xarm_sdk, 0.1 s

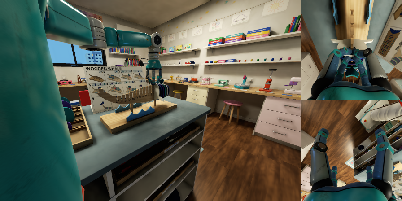R 372 -196 1179, 0 0 -100, 0 100 0, 126, tips 0 -73 123, 72 0 123, 0 72 123, -72 0 123. L 517 527 1011, 2 0 -100, -74 67 -1, 6, tips 0 9 122, 9 0 123, 0 -11 122, -11 0 122. Base. Head 52 17. Camera 135 73 1088, 59 75 -30, 78 -62 0
right.set_servo_cartesian([371.7, -196.0, 1178.8, 179.9, -0.2, -180.0])
right.set_gripper_position(850)
right.move_thumb(0.0, -72.6, 123.2)
right.move_index(72.4, 0.0, 123.3)
right.move_middle(0.0, 72.4, 123.3)
right.move_ring(-72.4, 0.0, 123.3)
left.set_servo_cartesian([517.0, 527.3, 1011.2, -179.2, 0.4, -132.0])
left.set_gripper_position(41)
left.move_thumb(0.0, 8.9, 122.1)
left.move_index(8.9, 0.0, 122.5)
left.move_middle(0.0, -10.6, 122.4)
left.move_ring(-10.7, 0.0, 122.1)
base.move(0.0, 0.0, 0.0)
head.move(51.6, 17.3)

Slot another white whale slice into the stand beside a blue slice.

right.set_servo_cartesian([371.8, -196.0, 1178.8, 179.9, -0.1, -180.0])
left.set_servo_cartesian([516.8, 527.5, 1011.3, -179.2, 0.4, -131.9])
left.set_gripper_position(64)
left.move_thumb(0.0, 11.2, 122.2)
left.move_index(11.1, 0.0, 122.7)
left.move_middle(0.0, -12.7, 122.5)
left.move_ring(-13.0, 0.0, 122.2)
base.move(0.1, 0.0, 0.0)
